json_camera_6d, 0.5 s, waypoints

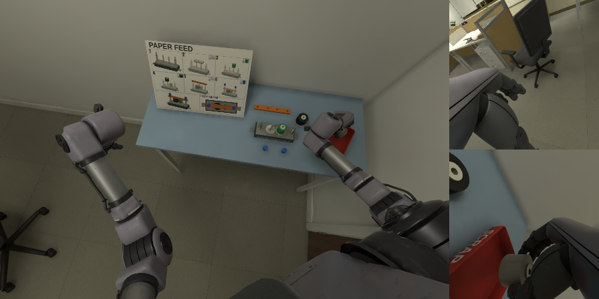R 482 -80 858, 56 49 67, 42 -86 29, 41, tips 15 18 124, 23 75 126, 5 74 125, -12 43 56, -28 40 50. L -402 18 676, -6 20 98, 88 -46 15, 96, tips 15 12 123, 26 -105 124, 5 -106 125, -16 -106 122, -40 -102 103. Base. Camera 887, 0 -31 -95
{"right": {"position": [0.482, -0.080, 0.858], "rotation": [-0.717, -0.120, 0.687, 0.418, -0.862, 0.287], "gripper": 0.041, "thumb": [0.015, 0.018, 0.124], "index": [0.023, 0.075, 0.126], "middle": [0.005, 0.074, 0.125], "ring": [-0.012, 0.043, 0.056], "little": [-0.028, 0.040, 0.050]}, "left": {"position": [-0.402, 0.018, 0.676], "rotation": [-0.477, -0.867, 0.144, 0.877, -0.457, 0.151], "gripper": 0.096, "thumb": [0.015, 0.012, 0.123], "index": [0.026, -0.105, 0.124], "middle": [0.005, -0.106, 0.125], "ring": [-0.016, -0.106, 0.122], "little": [-0.040, -0.102, 0.103]}, "base": [0.000, 0.000, 0.000]}

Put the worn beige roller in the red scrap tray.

{"right": {"position": [0.495, -0.072, 0.875], "rotation": [-0.696, -0.160, 0.700, 0.472, -0.836, 0.279], "gripper": 0.027, "thumb": [0.017, 0.035, 0.121], "index": [0.022, 0.065, 0.124], "middle": [0.005, 0.066, 0.123], "ring": [-0.012, 0.042, 0.056], "little": [-0.027, 0.040, 0.051]}, "left": {"position": [-0.403, 0.018, 0.676], "rotation": [-0.477, -0.867, 0.144, 0.877, -0.457, 0.152], "gripper": 0.096, "thumb": [0.015, 0.012, 0.123], "index": [0.026, -0.105, 0.124], "middle": [0.005, -0.106, 0.125], "ring": [-0.016, -0.106, 0.122], "little": [-0.040, -0.102, 0.103]}, "base": [0.000, 0.000, 0.000]}
